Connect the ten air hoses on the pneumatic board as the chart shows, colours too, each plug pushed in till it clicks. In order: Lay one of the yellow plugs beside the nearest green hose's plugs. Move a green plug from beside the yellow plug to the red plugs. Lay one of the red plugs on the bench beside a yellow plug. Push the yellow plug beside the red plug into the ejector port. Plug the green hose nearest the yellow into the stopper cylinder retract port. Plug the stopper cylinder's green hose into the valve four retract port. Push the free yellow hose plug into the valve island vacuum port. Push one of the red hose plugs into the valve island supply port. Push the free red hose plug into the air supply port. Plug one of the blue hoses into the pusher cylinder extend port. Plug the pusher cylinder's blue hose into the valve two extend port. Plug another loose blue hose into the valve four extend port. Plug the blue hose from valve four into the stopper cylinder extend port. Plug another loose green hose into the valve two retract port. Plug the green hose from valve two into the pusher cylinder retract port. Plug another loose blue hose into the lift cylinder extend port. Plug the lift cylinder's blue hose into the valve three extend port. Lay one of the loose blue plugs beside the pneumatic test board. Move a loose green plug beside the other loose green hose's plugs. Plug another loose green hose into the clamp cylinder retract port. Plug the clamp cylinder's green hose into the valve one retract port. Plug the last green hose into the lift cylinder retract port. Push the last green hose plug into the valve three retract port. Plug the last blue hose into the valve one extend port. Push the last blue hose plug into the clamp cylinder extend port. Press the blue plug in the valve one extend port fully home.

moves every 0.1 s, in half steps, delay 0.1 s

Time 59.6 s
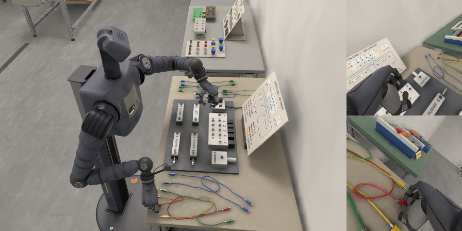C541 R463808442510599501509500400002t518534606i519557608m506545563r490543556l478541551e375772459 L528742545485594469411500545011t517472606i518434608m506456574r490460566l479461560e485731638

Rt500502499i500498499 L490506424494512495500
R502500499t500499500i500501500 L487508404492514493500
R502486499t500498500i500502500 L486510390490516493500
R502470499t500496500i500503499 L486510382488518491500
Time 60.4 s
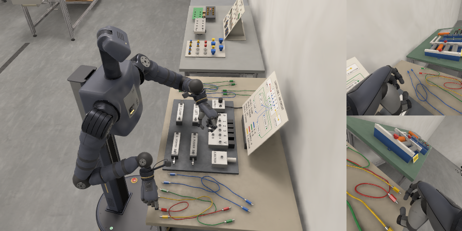C541 R464797439511599503506503400011t518528607i519564608m506544565r490542558l478541552e378773459 L523746501484590460424515564011t517472606i518434608m506456574r490460566l479461560e500748606

R526504435521514491500m500500506r500499504e532508486 L488510391488516494500
R515518456512510493500m500500505r500500504l500500502 L489510406489514496500
R504528479505506496500r500500502 L491506432490512497500
R501532494502502499500r500500502 L493502455493508498500
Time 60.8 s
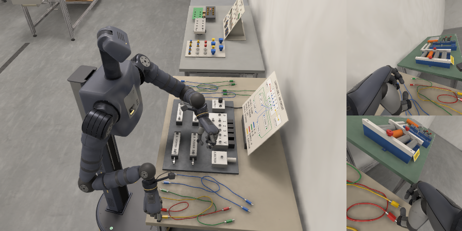C541 R469799428517597515498515401013t517527606i517567608m506544573r490541563l478540557e385775456 L520748478482588455433523571011t517472606i518434608m506456574r490460566l479461560e502752587

R498522501m500500501r500500502l500500502 L497502477
Rr500500502
Rr500499501
R500500500l501500501
hold
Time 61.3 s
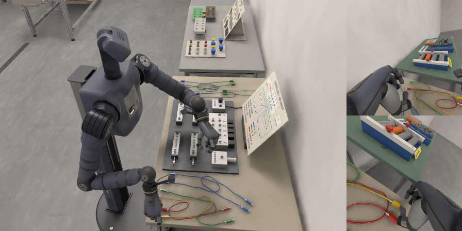C541 R468802428518597515498516401013t517527606i517567608m506544574r490540566l478540559e383775457 L519748473482587454435525572011t517472606i518434608m506456574r490460566l479461560e502753582

hold
hold
R511516502500502500500
R518530504500504500500
R515532503
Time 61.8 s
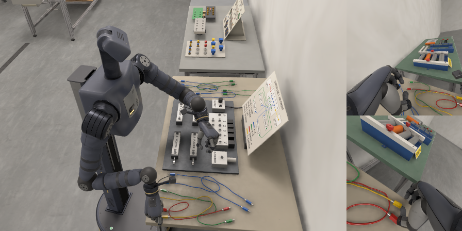C541 R470805428518597515497516401013t517527606i517567608m506544574r490540566l479540559e384775457 L519748473482587454435525572011t517472606i518434608m506456574r490460566l479461560e502753583

R506528501
R498516491
R496506485
R498502481
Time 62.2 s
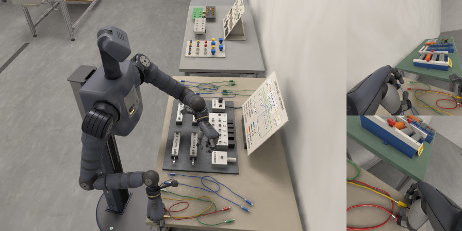C541 R471809427518597515496516401013t517527606i517567608m506544574r490540566l479540559e385776458 L520748474482587454435525572011t517472606i518434608m506456574r490460566l479461560e502753583

R499502483
R500502490492500499500
R500502497486500501500
R500502503490500500500
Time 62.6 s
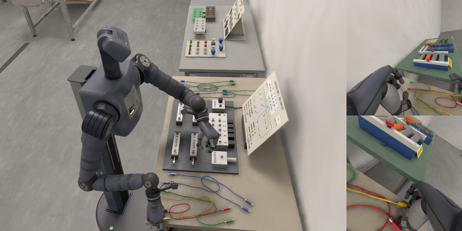C541 R471810424518598511496512401013t517527606i517567608m506544574r490540566l479540559e385775457 L520748473482587454435525572011t517472606i518434608m506456574r490460566l479461560e502753583

hold
Rt501501500
Rt501504500i501496500
Rt501505500i501495500
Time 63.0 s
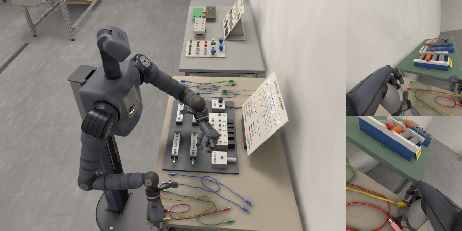C541 R471810424518598508496509400013t517527606i517567608m506544574r490540566l479540559e384775458 L520748473482587454435525572011t517472606i518434608m506456574r490460566l479461560e502753583

Rt500504500i500495500
R500500500i499500500
hold
Rt500502500i500500499
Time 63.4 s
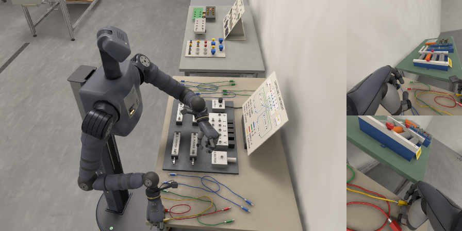C541 R471810424518598508496509400007t518532606i517564608m506544574r490540566l479540559e384775458 L519748473482587454435525572011t517472606i518434608m506456574r490460566l479461560e502753583

Rt500502500
Rt500503500
hold
Rt500502500
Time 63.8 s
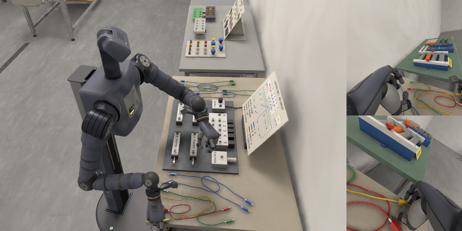C541 R471810424518598508496509400005t518534607i518564608m506544574r490540566l479540559e384775458 L519748473482587454435525572011t517472606i518434608m506456574r490460566l479461560e502753583

Rt500497500
Rt501500498i501496498m500500499r500500499l500500499
Rt500504497i501493497m500500497r500500497l500500497
Rt501507496i502492496
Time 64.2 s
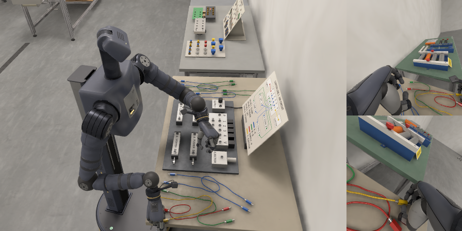C541 R471810424518598508496509400004t518534606i518562607m506544574r490540565l479540559e384775458 L519748473482587454435525572011t517472606i518434608m506456574r490460566l479461560e502753583

R500498500i501494498m500500497r500500497l501500498
R500492500t501506497m500500497r500500497l501501498
R500484500m500500497l501501498e503500490
R500472500t500506497i501494498m500500497r500500497l500500498e504500489
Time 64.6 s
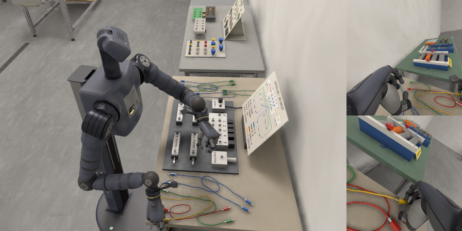C541 R471809424518598508496509400001t518536605i518560606m506544569r490540561l479540555e384775458 L519748473482587454435525572011t517472606i518434608m506456574r490460566l479461560e502753583

R500464500t500507497m500500497l500500498e508500491
R500464500m500500497r500501497l500500498
R500468500
R500478500i501493498m500500497l500501498
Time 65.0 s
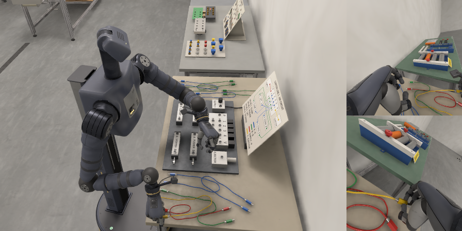C541 R471802424518598508496509400001t518536605i519560607m506544566r490540558l479540553e386775456 L519748473482587454435525572011t517472606i518434608m506456574r490460566l479461560e502753583

R500490500m500501498r500501499
R500496500
hold
Ri501493497m500501499r499501499
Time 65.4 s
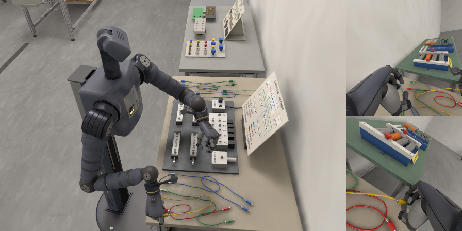C541 R471800424518598508496509400001t518536606i519560607m506545563r490541557l478541551e387776455 L519748473482587454435525572011t517472606i518434608m506456574r490460566l479461560e502753583

hold
R500496500 L500500500499500498500
R502480503 L496502501500498493500
R508462507501496494500 L494502502499496488500
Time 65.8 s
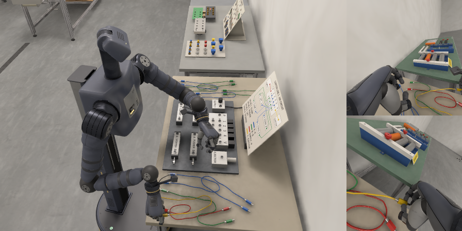C541 R471799424518598508496509400001t518536606i518560607m506545562r490542556l478541551e387776455 L520748473483587454435526572011t517472606i518434608m506456574r490460566l479461560e502753583

R524458522508486484500 L494500502498496491500
R541464537517476472500
R555484546522470466500e486498505 L500500500
R560500550524468462500e478496504
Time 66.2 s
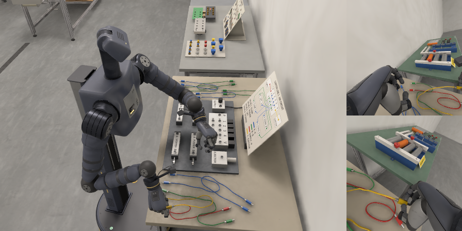C541 R478791430530593519511517402001t518536606i518559607m506545562r490542556l478541551e388776455 L519748474489587453435529570011t517472606i518434608m506456574r490460566l479461560e501754583

R564502554527468462500e482496503
R566492558524466462500
R568476559521464461500
R566460560518462461500
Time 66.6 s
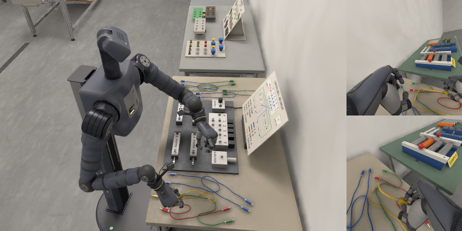C541 R493789443546577544541526412001t518536606i518559607m506545562r490542556l478541551e386776456 L519748474488587453435529570011t517472606i518434608m506456574r490460566l479461560e501754583

R562448558517462462500
R557438555517462462500
R553432553517462462500
R550430552518462464500
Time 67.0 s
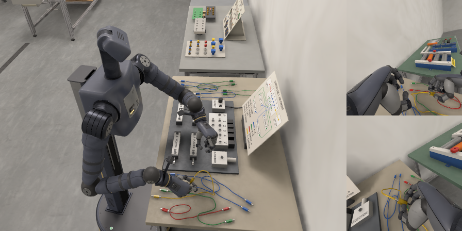C541 R506777457549557566570521431001t518536606i518559607m506545562r490542556l478541551e390775450 L519748474488587453435529570011t517472606i518434608m506456574r490460566l479461560e501754583

R544436547519464468500
R537444539518468474500
R527456529513476480500
R519470521510482487500
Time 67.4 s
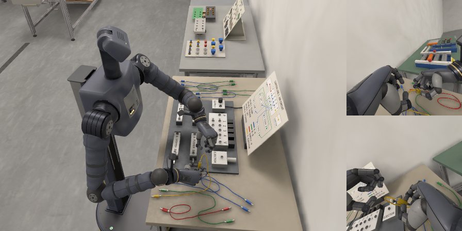C541 R514764466541539582587512451001t518536606i518559607m506545562r490542556l478541551e398774441 L519748474488587453435529570011t517472606i518434608m506456574r490460566l479461560e501754583

R510484510
hold
R501500502500500497500
hold
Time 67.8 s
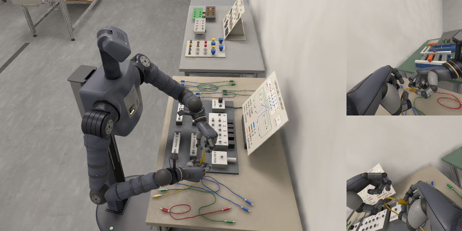C541 R516760469536533587591509459001t518536606i518559607m506545562r490542556l478541551e402774438 L519748474488587453435529570011t517472606i518434608m506456574r490460566l479461560e501754583

R498500501500500500500
hold
hold
hold
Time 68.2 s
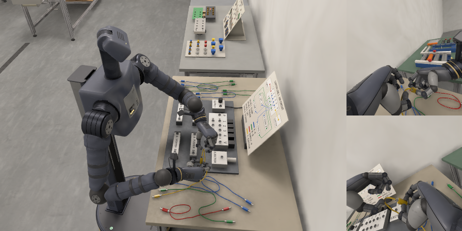C541 R516760469537533587591508459001t518536606i518559607m506545562r490542556l478541551e402774439 L519748474488587453435529570011t517472606i518434608m506456574r490460566l479461560e501754583

hold
L495504494503500498500
L490510487505500494500
L489518483507498492500
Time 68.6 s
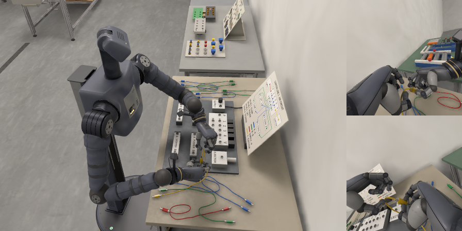C541 R516760469537533587591508459001t518536606i518559607m506545562r490542556l478541551e402774439 L519749473489588454435529570011t517472606i518434608m506456574r490460566l479461560e501754583

L490524480505498494500t500496500i500504500
L493522485503500498500t500498499i500502499l500500499
L496516491502500499500t500496498i500504498m500500498r500500498l500500498
L498510497t500501500i500501500m500500501r500500499l501500500
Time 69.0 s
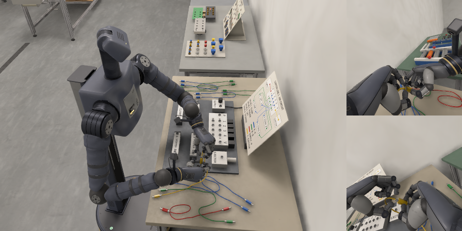C541 R516760469537533587591508459001t518536606i518559607m506545562r490542556l478541551e402774439 L517754469493590457436529571008t517469606i518436607m506457574r490460566l479461559e500756579

Lt500499500i500503500m500500499l501500500
Lt500499501i500501501m500500501r500500501l500500501
Lt500499500i500501500
Lt500498501i500502501m500500501
Lt500499500i500501500
Lt501496498i501504498m500500499r500500498l500500498
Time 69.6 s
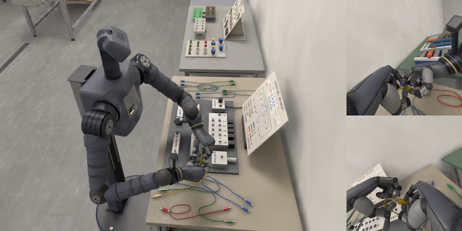C541 R516760469537533587591508459001t518536606i518559607m506545562r490542556l478541551e402774439 L517754469493590457436529571004t517467606i518439608m506457574r490460566l479461559e500756579

Lt500500499i500501500m500500501r500500501l501500500
Lt500498499i500503499m500500499r500500499l500500499
Lt500501501i500500501m500500501r500500501l500500501
Lt500498500i500502499m500500499r500500499l500500499
Lt500501500i500501500m500500501r500500501l500500501
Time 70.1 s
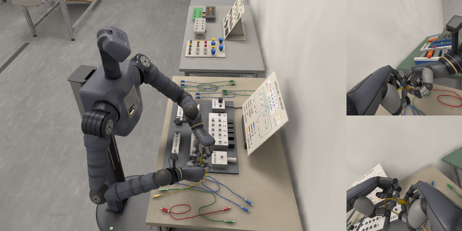C541 R516760469537533587591508459002t518536606i518559607m506545562r490542556l478541551e402774439 L517754469493590457436529571001t518465606i518442607m506457573r490460565l478461559e500756579

L499502498t500500501i500499501
L500506497t500497501i500503501
Li501504501
Lt500501500i501505500
Li501505500
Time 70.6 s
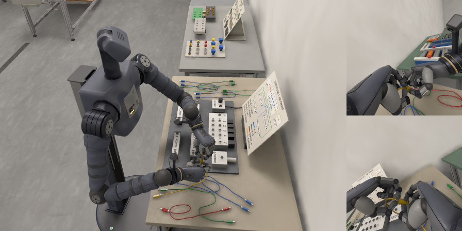C541 R516760469537533587591508459001t518536606i518559607m506545562r490542556l478541551e402774439 L517755469493590457436529571000t518464607i519443608m507457574r490460566l478461560e499756579

Li500505499
Lt500498499i500501499
Lt500495498i500503498m500500499r500500499l501500499
Lt500492497i501505497m500500497r500500497l501500497
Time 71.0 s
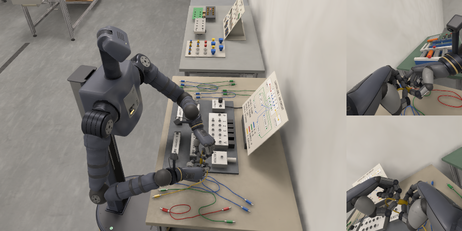C541 R516760469537533587591508459002t517536606i518559607m506545562r490542556l478541551e402774439 L517755469493590457436529571000t518466607i519447608m507457574r490460566l478461560e499756579

Lt500491496i501507497
Lm500500497r500500497l501500497
Lt501492496m500500497r500500497l501500498
Lm500500497r500500497l501500498
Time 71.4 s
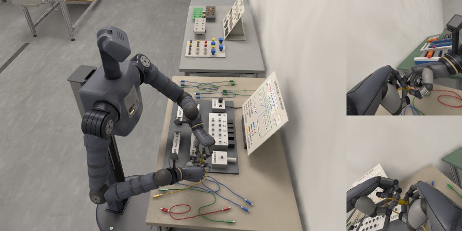C541 R516760469537533587591508459002t517536606i518559607m506545562r490542556l478541551e402774439 L517755469493590457436529571000t518465606i519446608m507456571r490460563l479461557e499756579

Lm500500497r500500497l500500498
hold
Lm500500498r500500498l500500498
Lt500495497i501504497m499500500r500499500l501500500
Lt500500499i500497499m500501503r500499504l500500503
Lt500503500i499493500m500502504r500500504
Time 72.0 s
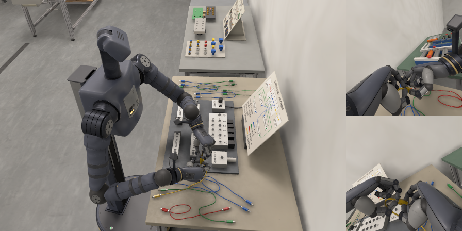C541 R516760469537533587591508459002t517536606i518559607m506545562r490542556l478541551e402774439 L517755469493590457436529571000t518465606i519446608m507456568r491460559l479461553e499756579

Li499493501m500501505r500501503
R500500500 Lt500503501i499493502r499500502l500500502
Lt500502501i500497501m500499504r499500502
L498496501i500500499m500498503l500500502
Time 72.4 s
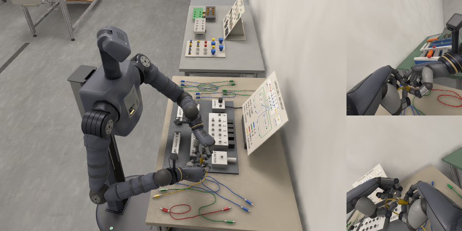C541 R516759469537533587591508459002t517536606i518559607m506545562r490542556l478541551e402774439 L517755469493590457436529571004t518467606i518438608m506458573r490460563l479461557e499756579

L500494503i500501500m500498503r500500502l500500502
L501494502i500501500
Lt500499500m499500500
Lm500501499
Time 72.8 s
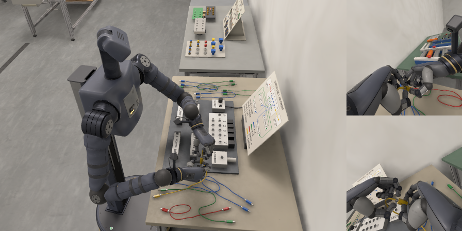C541 R516760469537533587591508459002t518536606i518559607m506545562r490542556l478541551e402774439 L517754469493590457436529571007t518469607i518438608m506456576r490460566l478461559e500756579

hold
Lm500500499
Lm500500499
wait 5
L498502501497500500500
L498502501496498498500t500498500i500503500
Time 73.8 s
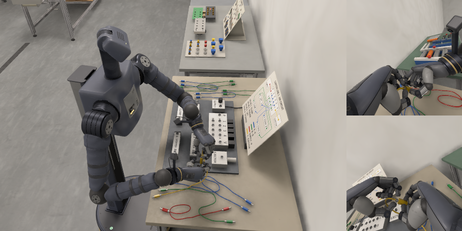C541 R516760469537533587591508459002t518536606i518559607m506545562r490542556l478541551e402774439 L517754469493590457436529571005t518467607i518438608m506456574r490460566l478461559e500756579

Lt500498499i500503499
Lt500498500i500502500
L500502500t500499499i500502499
Lt500499500i500501500
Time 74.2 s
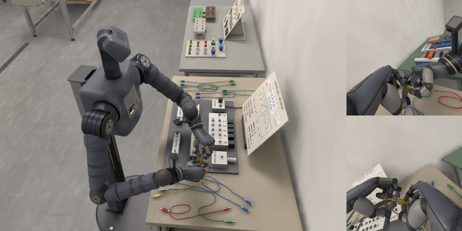C541 R516760469537533587591508459002t518536606i518559607m506545562r490542556l478541551e402774439 L517754469495589455436531570002t518466606i518441608m506456574r490460566l478461559e499757579

L502504499t500499499i501503499
L500506497t499499500i500503500
Rt502508497r500501499 Lt499501500i500505500
L499504498
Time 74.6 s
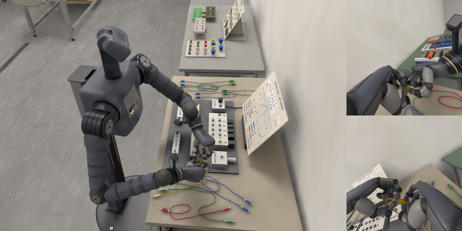C541 R516760469537533587591508459002t518536606i518559607m506545562r490542556l478541551e402774439 L517755469494589455436531570000t518465606i519443607m506456574r490460566l478461559e498757579

Lt500501500i500505500
Li501505500
hold
Lt500498499i500501499
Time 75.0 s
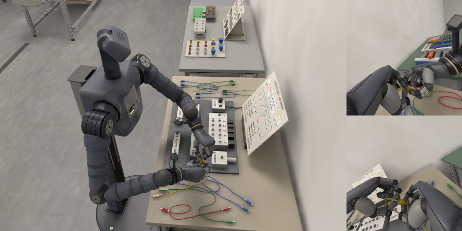C541 R516760469537533587591508459002t518536606i518559607m506545562r490543556l478541551e402774439 L517755469495589455436531570000t517466606i519446608m506457574r490460566l478461559e498757579

Lt500494498i500503498m500500498r500499498l501500499
Lt501492497i501506497m500500497r500500497l501500497
Lt501492497i501507497m500500497r500500497
Lm500500497r500500497l501500497
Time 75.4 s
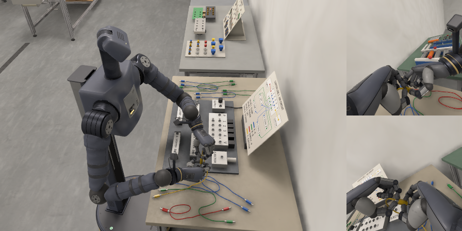C541 R516760469537533587591508459002t518536606i518559607m506545562r490543556l478541551e402774439 L517755469495589455436531570000t517465606i519446607m506456572r490460564l479461558e498757579

Lm500500497r500500497
Lm500500497r500500497l501500498
Lm500500497r500500497l500500498
hold
Lm500500498r500500498l500500498
Lt501495498i501503498m500501500r500500501l501500500
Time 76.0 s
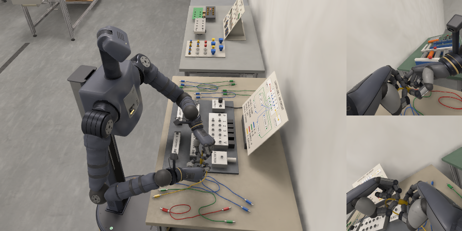C541 R516760469537533587591508459002t518536606i518559607m506545562r490543556l478541551e402774439 L517755469495589455436531570000t517465606i519446608m507456567r490460559l479461553e498757579

Lt500499499i500497499m500500502r500500502l500500503
Lt500503500i499493500m500499504r500499505
Li499493501m500499505
Lt500504501i499493501m500499505r500499503l500500502
Li500497501m499500504r500500502
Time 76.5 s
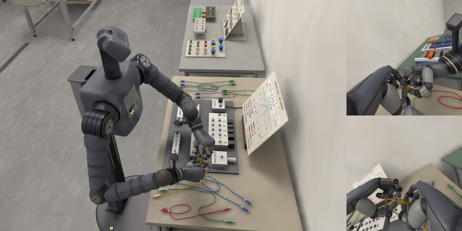C541 R516760469537533587591508459001t518536606i518559607m506545562r490543556l478541551e402774439 L517755469494589455436531570003t518466605i518440607m507456571r490460563l479461556e498757579

L498498501t500503502i500499500m499501504r500500502l500500502
L500494503t500503502i500501500
Lt500501501m500501503l500500502
Lt500499500
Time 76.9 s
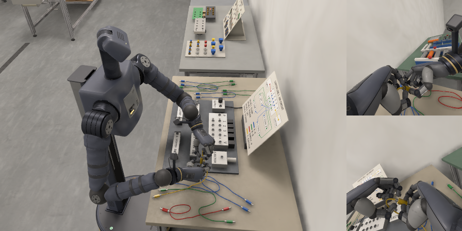C541 R516759469537533587591508459001t518536606i518559607m506545562r490543556l478541551e402774439 L517755469494589455436531570007t518469607i518438608m506456576r490460565l478461558e498757579

Lm500500501
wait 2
L501500502498502504500m501500499
L501500502496502508500t500497500i500503500m500500498
Lt500498499i500502499m500500498
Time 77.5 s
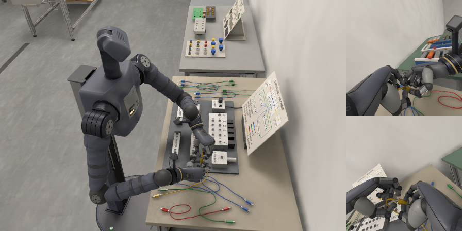C541 R516760469537533587591508459001t518536606i518559607m506545562r490543556l478541551e402774439 L517755469493589455436531570006t518468607i518438608m506457576r490459566l478461560e499757580

Lt500498500i500503500
Lt500499499i500502499m500500499
Lt500499500i500501500
Lt500499499i500502499
